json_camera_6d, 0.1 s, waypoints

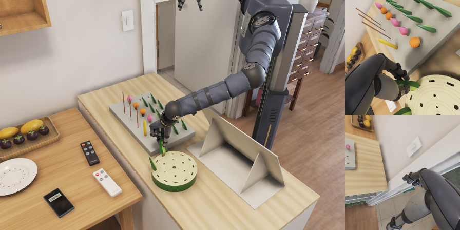R 101 -595 1632, -1 80 60, -100 -5 4, 96, tips 15 -12 123, 21 106 124, 4 106 125, -13 107 122, -28 104 102. L -42 119 1257, -6 91 40, 49 38 -79, 6, tips 15 -36 125, 24 -56 126, 6 -57 125, -10 -41 61, -21 -40 55. Base. Camera 959, 2 -80 -60
{"right": {"position": [0.101, -0.595, 1.632], "rotation": [-0.060, 0.600, -0.798, -0.998, -0.048, 0.039], "gripper": 0.096, "thumb": [0.015, -0.012, 0.123], "index": [0.021, 0.106, 0.124], "middle": [0.004, 0.106, 0.125], "ring": [-0.013, 0.107, 0.122], "little": [-0.028, 0.104, 0.102]}, "left": {"position": [-0.042, 0.119, 1.257], "rotation": [0.871, -0.153, 0.467, 0.488, 0.377, -0.787], "gripper": 0.006, "thumb": [0.015, -0.036, 0.125], "index": [0.024, -0.056, 0.126], "middle": [0.006, -0.057, 0.125], "ring": [-0.010, -0.041, 0.061], "little": [-0.021, -0.040, 0.055]}, "base": [0.000, 0.000, 0.000]}

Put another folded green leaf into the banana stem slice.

{"right": {"position": [0.102, -0.596, 1.632], "rotation": [-0.060, 0.599, -0.798, -0.998, -0.048, 0.039], "gripper": 0.096, "thumb": [0.015, -0.012, 0.123], "index": [0.021, 0.106, 0.124], "middle": [0.004, 0.106, 0.125], "ring": [-0.013, 0.107, 0.122], "little": [-0.028, 0.104, 0.102]}, "left": {"position": [-0.043, 0.124, 1.261], "rotation": [0.871, -0.152, 0.468, 0.489, 0.377, -0.787], "gripper": 0.000, "thumb": [0.015, -0.040, 0.123], "index": [0.024, -0.054, 0.125], "middle": [0.006, -0.055, 0.126], "ring": [-0.010, -0.041, 0.061], "little": [-0.021, -0.040, 0.055]}, "base": [0.000, 0.000, 0.000]}
